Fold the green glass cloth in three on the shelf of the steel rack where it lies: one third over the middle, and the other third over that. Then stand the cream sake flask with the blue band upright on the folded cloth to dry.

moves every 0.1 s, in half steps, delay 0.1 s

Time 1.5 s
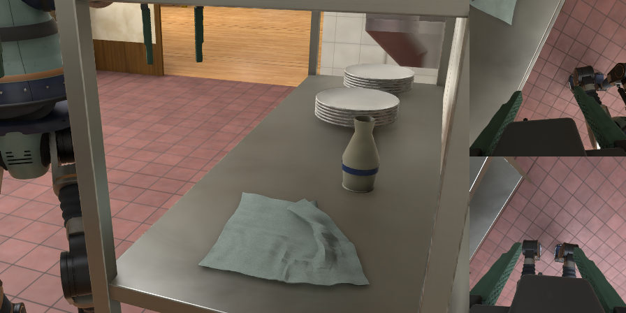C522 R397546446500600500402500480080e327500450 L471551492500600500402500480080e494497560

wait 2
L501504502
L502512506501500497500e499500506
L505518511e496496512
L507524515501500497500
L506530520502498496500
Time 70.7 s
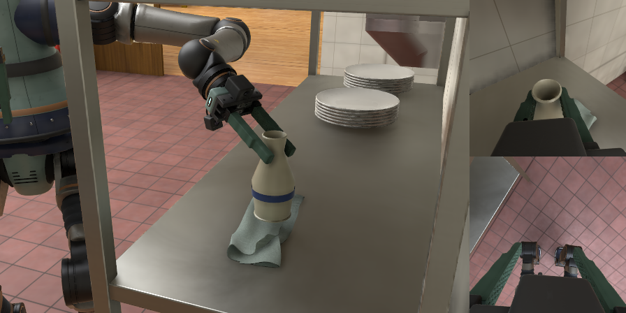C522 R397565446500600500402500480080e327519450 L517573430555547431421500438034e498547541

hold
L498502501
L496506500500502500500
L494510502
L495510503
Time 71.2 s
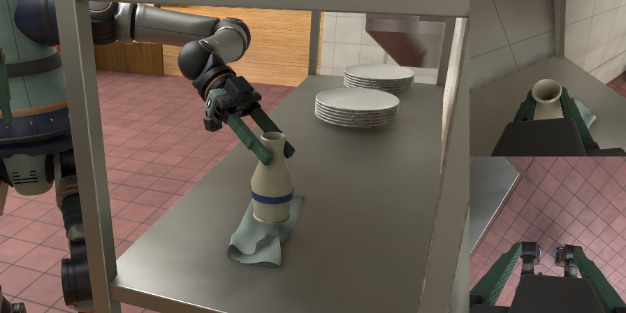C522 R397565446500600500402500480080e327519450 L516574430554547430421500439034e498547541

L497510502
L498510501
L499510498
L500510500
L500510500
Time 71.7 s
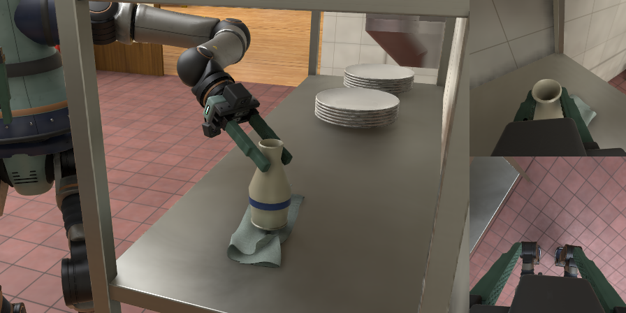C522 R397565446500600500402500480080e327519450 L516577430554547430421500439034e498548542

L500508500
L500506500
L500506500
L498506501
L498506501
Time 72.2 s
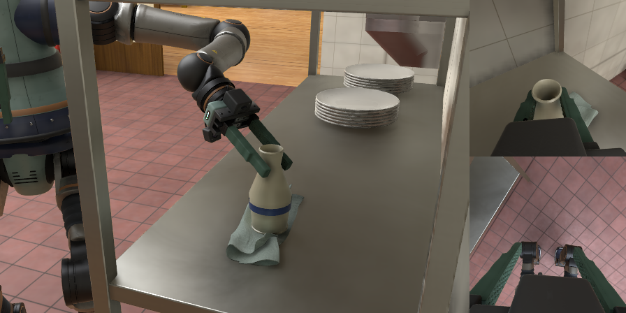C522 R397565446500600500402500480080e327519450 L516579430554547430421500439034e498548542

hold
L500500500
hold
hold
hold
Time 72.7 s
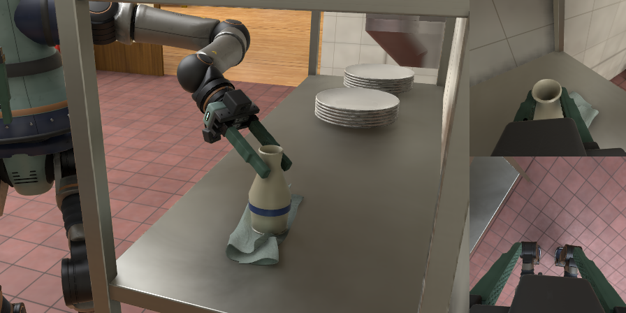C522 R397565446500600500402500480080e327519450 L516579430554547430421500439034e498548542

hold
hold
L500500500500500500536
hold
hold
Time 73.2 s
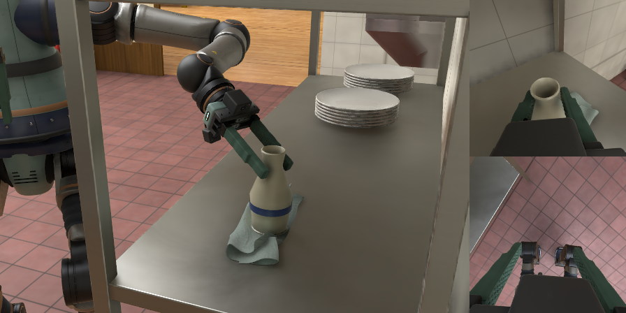C522 R397565446500600500402500480080e327519450 L516579430554547430421500439048e498548542

hold
hold
hold
hold
hold
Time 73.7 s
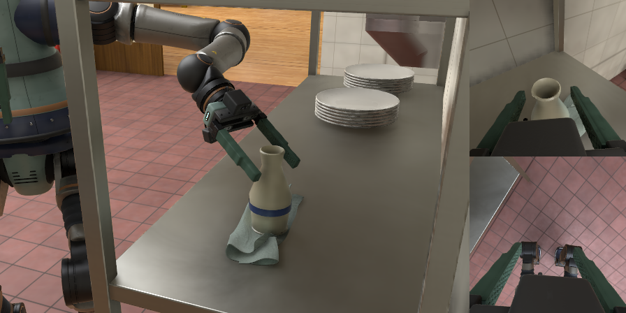C522 R397565446500600500402500480080e327519450 L516579430554547430421500439070e498548542

hold
L495496508
L487490518
L478480528
L468472539
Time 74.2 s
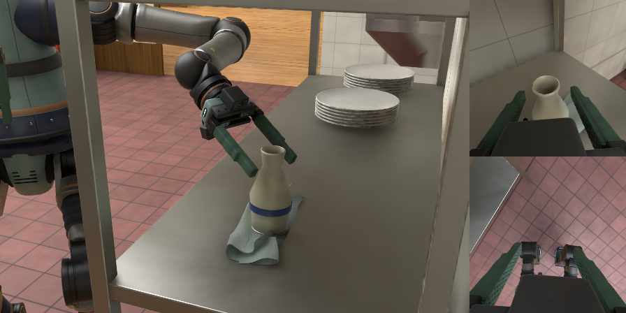C522 R397565446500600500402500480080e327519450 L514578433554547430421500439070e498547543

L462472548
L458476553
L460478549
L466480543
L476486532
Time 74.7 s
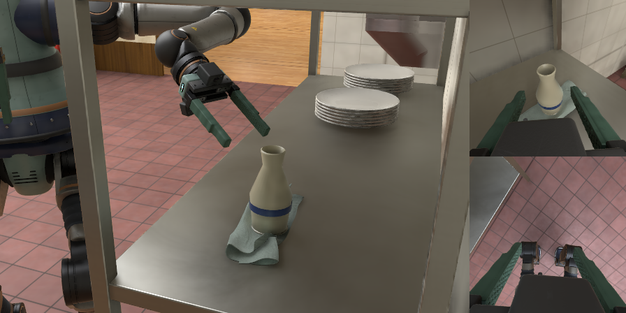C522 R397565446500600500402500480080e327519450 L503570447554547430421500439070e498537554

L482490524
L488494515
L496498505
hold
hold
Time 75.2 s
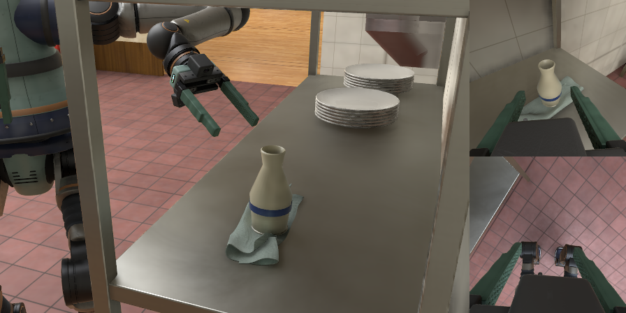C522 R397565446500600500402500480080e327519450 L500569450554547430421500439070e498535556

hold
hold
hold
hold
hold
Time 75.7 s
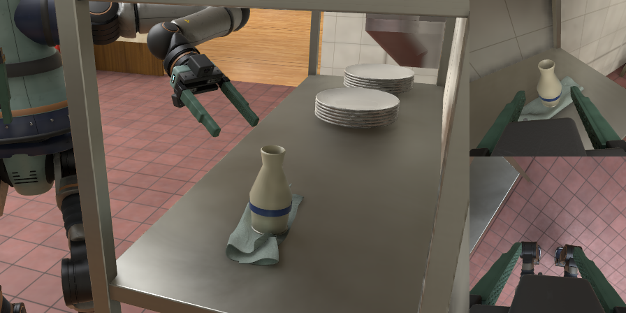C522 R397565446500600500402500480080e327519450 L500569450554547430421500439070e498535556

hold
hold
hold
hold
hold
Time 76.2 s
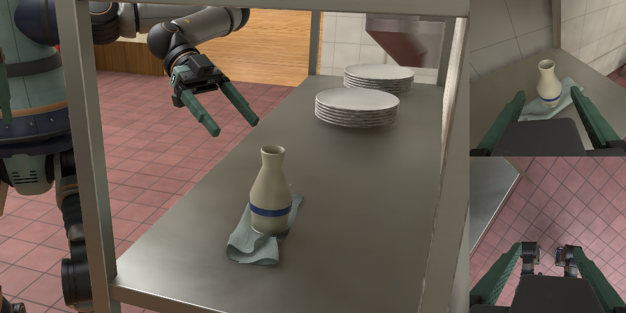C522 R397565446500600500402500480080e327519450 L500569450554547430421500439070e498535556

hold
hold
hold
hold
hold
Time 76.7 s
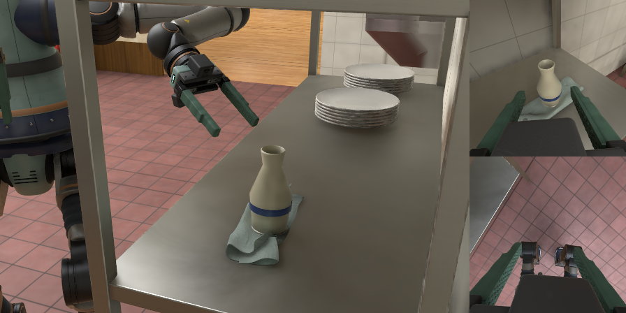C522 R397565446500600500402500480080e327519450 L500569450554547430421500439070e498535556

done
